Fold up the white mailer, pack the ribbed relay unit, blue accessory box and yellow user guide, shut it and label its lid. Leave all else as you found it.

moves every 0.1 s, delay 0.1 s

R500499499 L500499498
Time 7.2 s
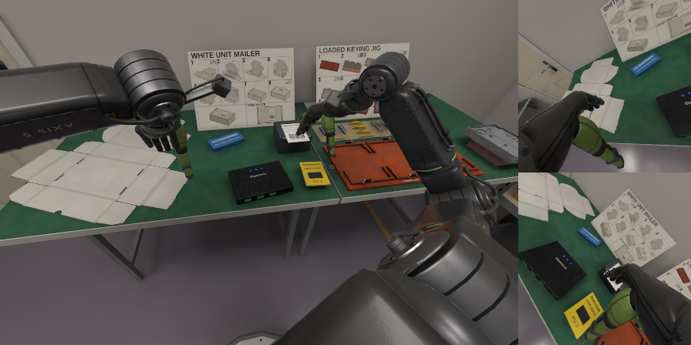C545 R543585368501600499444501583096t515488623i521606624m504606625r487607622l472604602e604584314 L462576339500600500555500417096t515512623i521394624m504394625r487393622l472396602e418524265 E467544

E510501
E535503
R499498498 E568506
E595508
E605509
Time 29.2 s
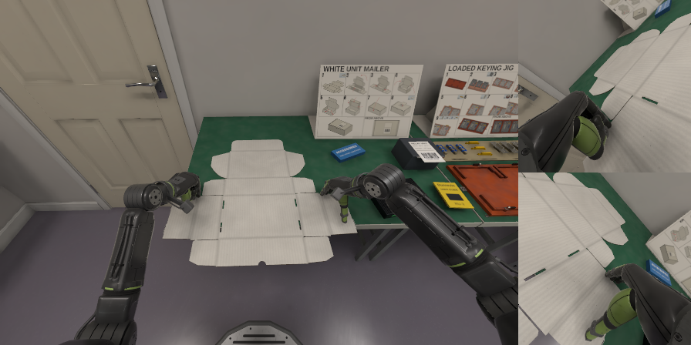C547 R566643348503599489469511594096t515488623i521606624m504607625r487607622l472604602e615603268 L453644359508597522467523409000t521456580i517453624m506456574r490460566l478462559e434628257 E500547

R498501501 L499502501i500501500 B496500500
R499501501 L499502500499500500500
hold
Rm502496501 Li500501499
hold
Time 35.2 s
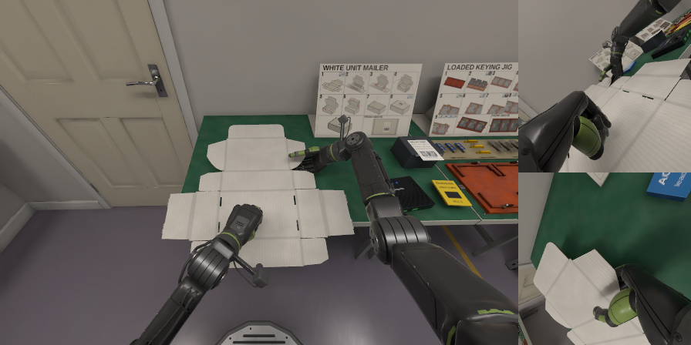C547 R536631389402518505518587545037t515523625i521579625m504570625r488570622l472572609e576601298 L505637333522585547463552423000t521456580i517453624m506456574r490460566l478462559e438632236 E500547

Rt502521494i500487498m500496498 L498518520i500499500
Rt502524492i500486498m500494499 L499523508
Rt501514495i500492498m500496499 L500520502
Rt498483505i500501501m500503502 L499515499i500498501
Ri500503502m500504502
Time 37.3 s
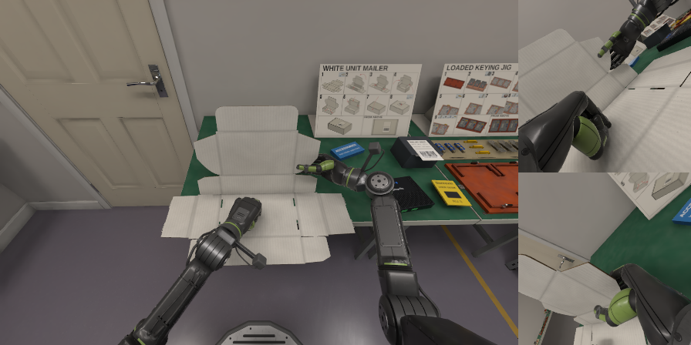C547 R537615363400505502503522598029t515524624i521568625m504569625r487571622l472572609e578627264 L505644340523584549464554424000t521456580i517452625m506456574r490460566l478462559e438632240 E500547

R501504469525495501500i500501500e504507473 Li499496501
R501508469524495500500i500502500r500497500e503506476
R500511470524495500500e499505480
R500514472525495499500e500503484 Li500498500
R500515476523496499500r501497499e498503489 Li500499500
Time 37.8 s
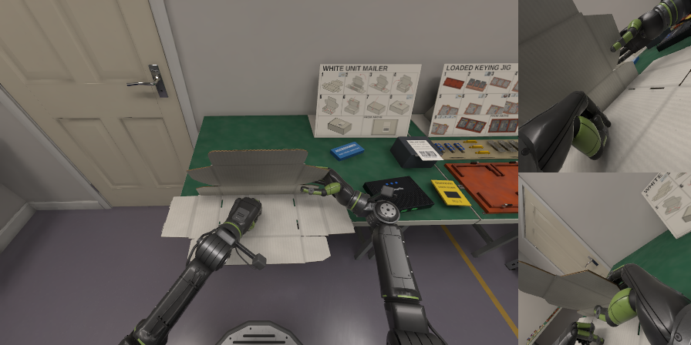C547 R538618346400504495494475597030t515524624i521569625m504569625r487571622l472572609e579630252 L505644340523584549464554424000t521456580i517451625m506456574r490460566l478462559e438632241 E500547

R500510486514498500500m500501500e498502495
Rm500501501e499501499 Li500499501
hold
hold
Li500499500
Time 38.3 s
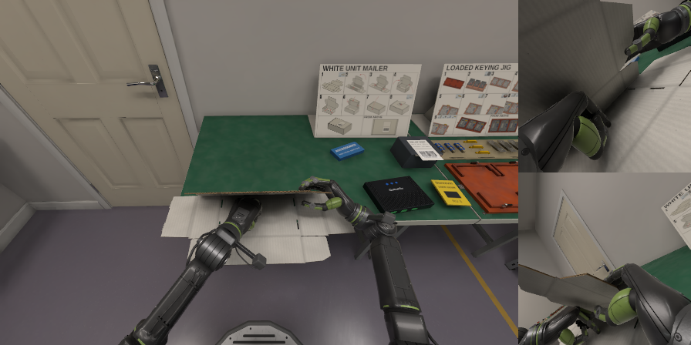C547 R538622341400505494492459591030t515524624i521569625m504570626r488570622l472572609e579630250 L505644340524584549464554424000t521456580i517451625m506456574r490460566l478462559e438632241 E500547

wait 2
Li499496501
hold
Li499495502
Rr500498499 Li500501500
Li500502500
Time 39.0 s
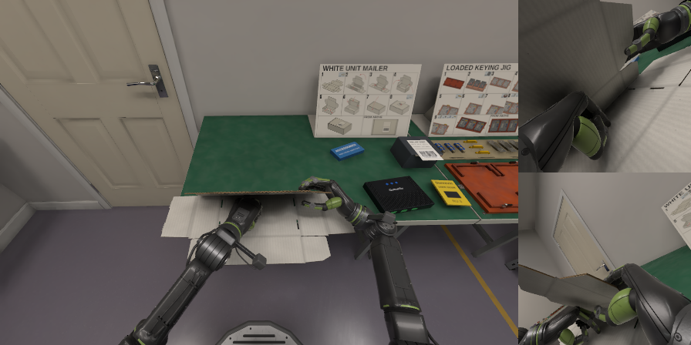C547 R538622341400505493492459591030t515524624i521569625m504570626r488570622l472572609e579630250 L505644340524584549464554424000t521456580i517450625m506456574r490460566l478462559e438632241 E500547

hold
Li500502499
hold
Rr499498500
hold
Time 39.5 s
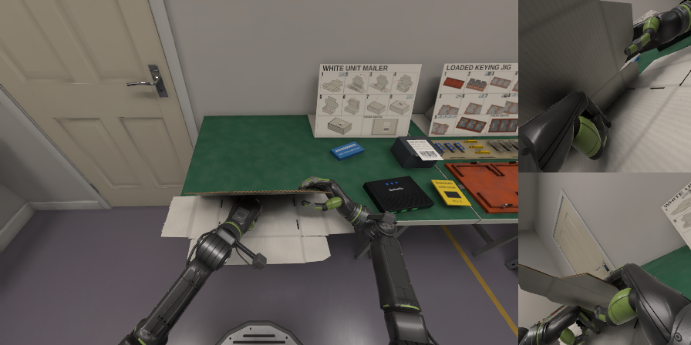C547 R538622341400505493492459591030t515524624i521569625m504570626r487570621l472572609e578630250 L505644341523584549464554424000t521456580i517453624m506456574r490460566l478462559e438632241 E500547

hold
R499501501
hold
R499501501r501498500
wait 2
R499499503498500499500t500499500i500502500m500501500r500499500l500501500 Li500499500
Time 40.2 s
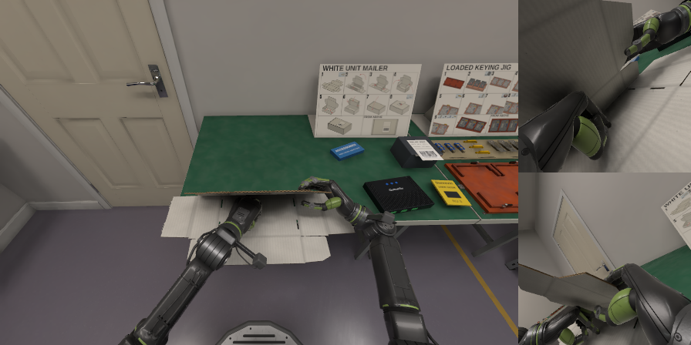C547 R538622341400505493492459591030t515524624i521569625m504570626r488570622l472572609e578630250 L505644341523584549464554424000t521456580i517453624m506456574r490460566l478462559e438632241 E500547

R498492518488500500500t500490500i500511500m500510500r500508500l501508500
R497485535477501501500i500510500r500510500
R500488548474502500500r500511500l500507500
R504496552475503500500r500507499 L499509500498500501500
R515500546481504500500r500502500 L498507500495500502500i499499501
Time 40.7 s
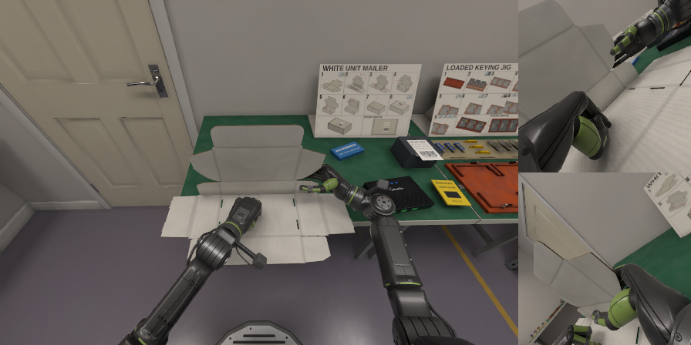C547 R538618360400503494494494600050t515515624i521580625m504580626r488582622l473581609e584625264 L505644341523584549464554424000t521456580i517453624m506456574r490460566l478462559e438632241 E500547

R527500533489504499500r500499500l500501500 L497503501492500504500
R541499515497504499500r500498500 L495498503489501506500
R547497499504503498500r500498500 L494494504488501507500i499498501
R528498484513500493500 L495494502490503506500i499497501
R503500474520497487500 L498495500493505504500i500501500
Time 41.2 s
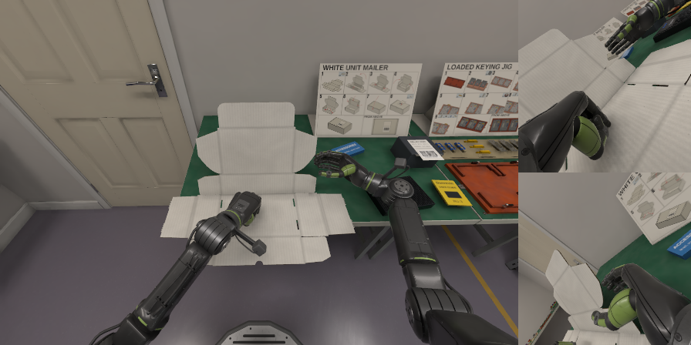C547 R556618365400508498498495600051t515514624i521580625m504580626r488580622l473582609e591620268 L503643341516593532458536417000t521456580i517449625m506456574r490460566l478462559e436630251 E500547

R489501468523496484500 L497497499496505503500
R487501467523496483500 L497498500496505503500i501503499
R488502467523496484500 L498498501496505503500
R488503467523495484500 L499498502496505503500
R487503467523495484500 L499499501496505503500
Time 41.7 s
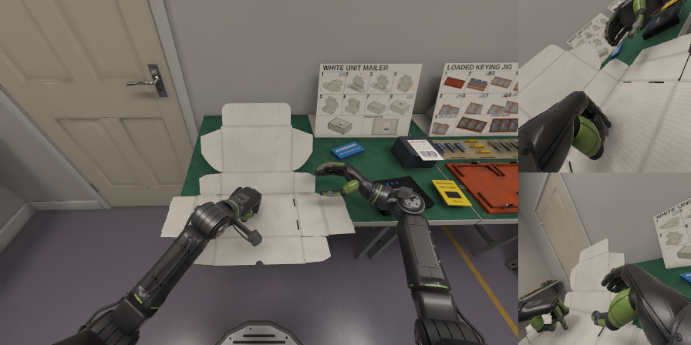C547 R551621348407538501483456588051t515514624i521580625m504580626r488580622l473582609e592625255 L502642341513596523448527419000t521456580i518452625m506456574r490460566l478462559e433627259 E500547

R486503466523495484500 L499498501495505502500
R486504465522496484500 L499498501496505502500e494492516
R486505464522496484500 L498498501496505503500
R486507463523495484500 L498498501496505503500
R486507463523495484500 L499498502496505503500
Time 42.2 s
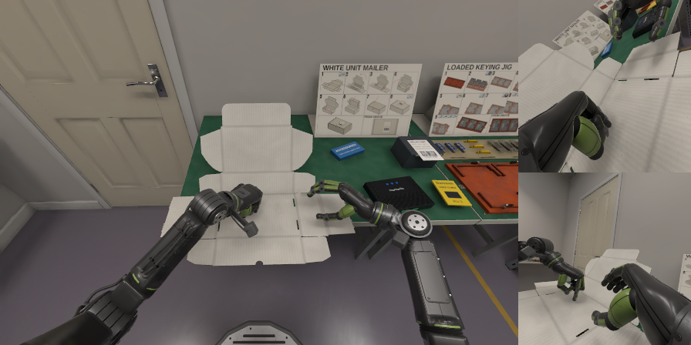C547 R544625330422561515459432561051t515514624i521580625m504580626r488580622l473582609e590628238 L502642342510598514439517423000t521456580i518452625m506456574r490460566l478462559e431624267 E500547

R486508463523496483500 L499498502496505503500
R485510463521496485500 L498498501496506502500
R482514463517497491500 L496499502496511500500
R479517463512498497500 L495500504496518497500
R476519464507499503500e478495460 L494500506497523494500
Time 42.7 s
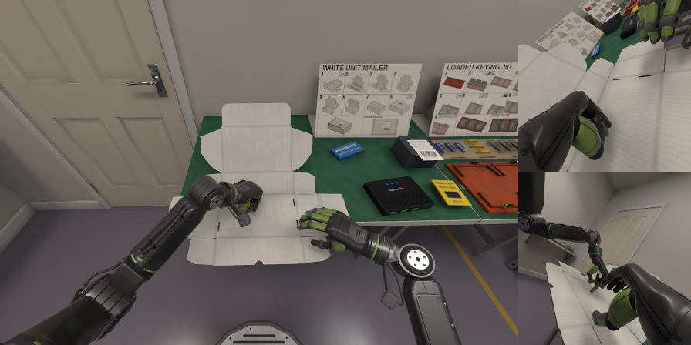C547 R536632311434567535441426533051t515514624i521580625m504580626r488580622l473582609e583627216 L501642343510599505425511435000t521456580i518452625m506456574r490460566l478462559e428619274 E500547

R474522466504499506500e486491465 L493501506497525493500
R475530478503499505500e495493479 L495507505498519494500
R477534492502500503500e497499496 L497512503499511496500
R482522510e497506512 L499510501500505498500i500502500
R487503522e498509523 Li500501500
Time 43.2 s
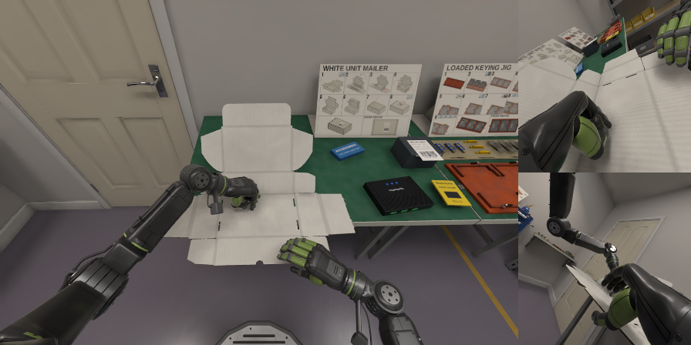C547 R524646303430560538447420528051t515514624i521580625m504580626r488580622l473582609e578626209 L500644346520598499411518459000t521456580i518454624m506456574r490460566l478462559e425615280 E500547

R493483521e503506519 Li499499500
R497470513 L498509499i499497501
R499463512 Li499498501
R499463515 Li499497501
R499467523t498505500 Li499496501
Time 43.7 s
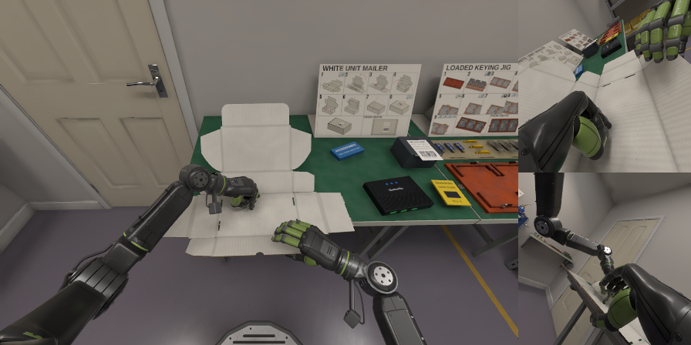C547 R522632312430561538447420529054t516510624i521580625m504580626r488580622l473582609e582628218 L500643347521598499411518459000t521456580i518454624m506456574r490460566l478462559e425615280 E500547

R499474529500499500500t498506500
R499483535t497507500 Li499495502
R499492538t496509500 Li499495502
R499502538t496511500 Li499495502
R499509535t495511499 Li499496501
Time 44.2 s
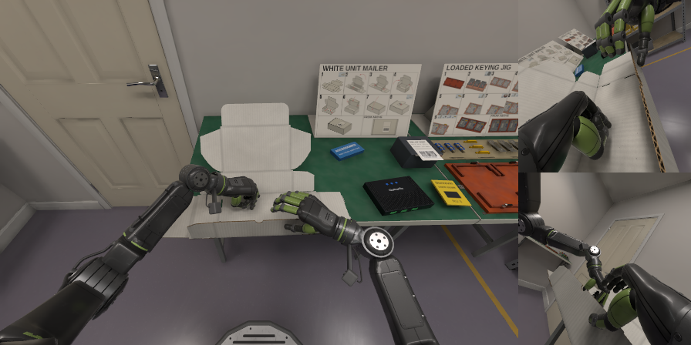C547 R521625329429561536446421529053t518511625i521580625m504580626r488580622l473582609e583630237 L499644346520598499411518459000t521456580i517453624m506456574r490460566l478462559e425615279 E500547

R499508523t494509499
Rt493505499
Li499495501
Rt494500500
Rt494499500
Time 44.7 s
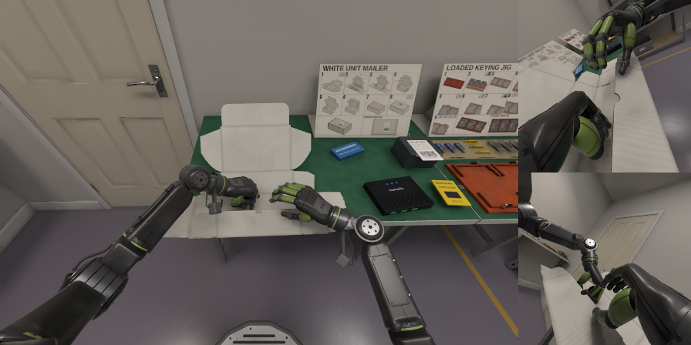C547 R521627335429561537447420528046t516519624i521580625m504580626r488580622l473582609e582630242 L500644346520598499411518459000t521456580i517454624m506456574r490460566l478462559e425615279 E500547

Rt494498500
Rt494497499 Li499494502
Rt494496499
Rt494495499
Rt494495500
Rt495495500
Rt495495500
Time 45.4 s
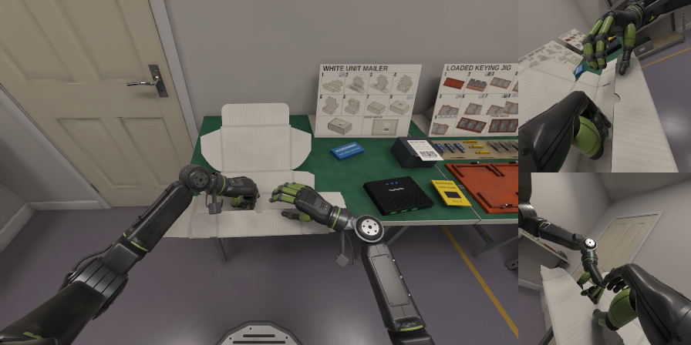C547 R521627335429560537447420528048t514517624i521580625m504580626r488580622l473582609e582631242 L500644346521598499411518459000t521456580i517453624m506456574r490460566l478462559e425615279 E500547

Rt496495500
Rt496494500
Li499494502
Rt496493500
Rt497493501
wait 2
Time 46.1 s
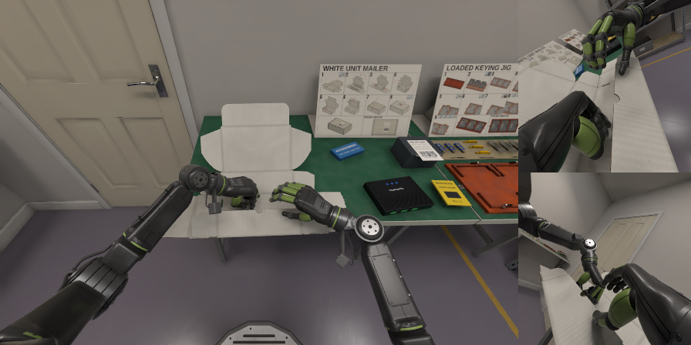C547 R521627335429560537447420528050t514515625i521580625m504580626r488580622l473582609e582631242 L500644346521598499411518459000t521456580i517452624m506456574r490460566l478462559e425615279 E500547

R506498477t498493500 Li498494502
R511493456
R516491454499499499500
R520490467498498498500t500499500
R527483490496498498500t502504500
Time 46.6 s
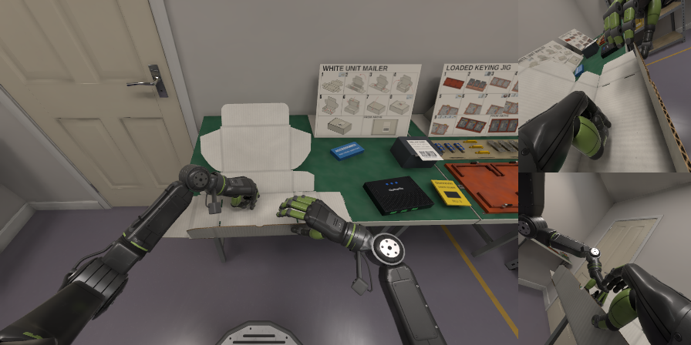C547 R527623319430562536445422529056t512509625i521580625m504580626r488580622l473582609e589628227 L499643347520598499411518459000t521456580i517452624m506456574r490460566l478462559e425615280 E500547

R531478511492499499500t503505500
R530485520485504502500
R527497519478510505500
R525503518476513507500
R524503517476513508500e510494505
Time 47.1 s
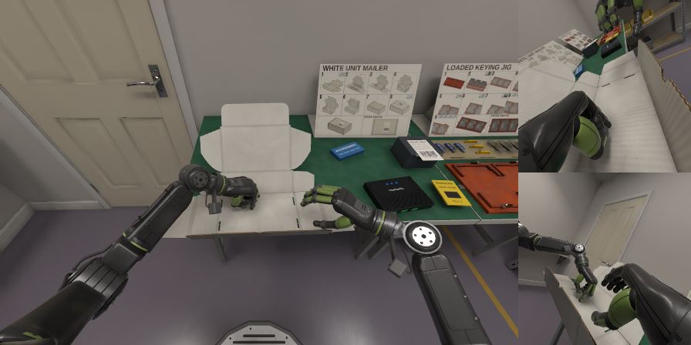C547 R542618326430567524454432557051t515513625i521580625m504580626r488580622l473582609e600623233 L499644346520598499411518459000t521456580i517453624m506456574r490460566l478462559e425615279 E500547

R524503518476513507500e511494506
R524503518475514507500
R524503518475514507500
R524503518476514507500
R524504518476514507500
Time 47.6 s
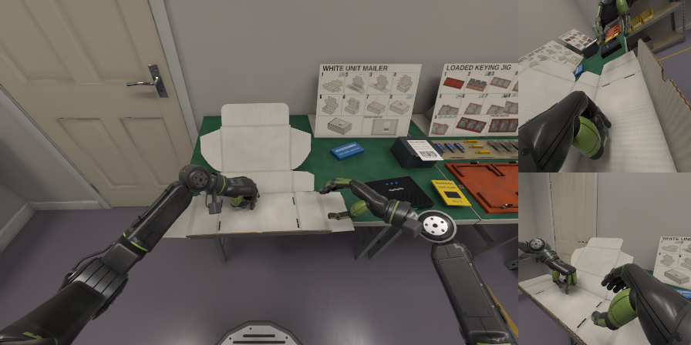C547 R556620335426566512481462590051t515513625i521580625m504580626r488580622l473582609e607618237 L499644346520598499411518459000t521456580i517453624m506456574r490460566l478462559e425615279 E500547

R524504517475513507500
R525503518475513507500
R523503517478513507500
R514502510486509504500 Li499494501
R504500503 Li499494501
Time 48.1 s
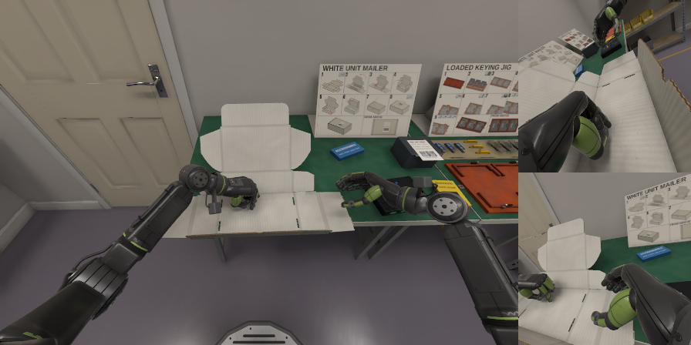C547 R567622343420560504505500600051t515513625i521580625m504580626r488580622l473582609e613613244 L499644346520598499411518459000t521456580i517453624m506456574r490460566l478462559e425615279 E500547

Li498493502
Li499497501
Li499499501
Li499500500
Li500501500
R498499499 Li499499500
Li500499500
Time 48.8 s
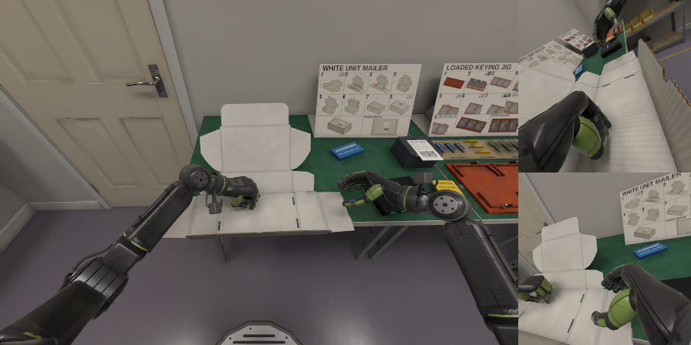C547 R567622343420560504505500600051t515513625i521580625m504580626r488580622l473582609e613613244 L500644346520598499411518459000t521456580i518454623m506456574r490460566l478462559e425615279 E500547

Li500501500
Li500500501
Li500502500
Rt505503500i500504500m500501500 Li501505498
Rt530518498i501520498m500512501r499505501l500501500
